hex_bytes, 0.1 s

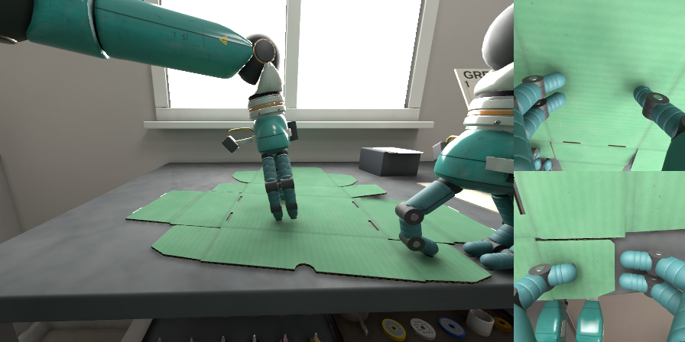R 228 154 206, -11 99 2, 98 11 -14, 38, tips 0 -29 129, 12 26 128, -12 26 128. L 48 134 337, 20 98 -5, 10 3 99, 69, tips 0 44 144, 12 -42 145, -12 -43 145. Base. Camera 153, 0 23 97, 100 0 0

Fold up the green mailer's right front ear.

7FC7E87FF800800800AB880080080080080C7FF80080D800800800800800800800774800800800800800800800800800800800800
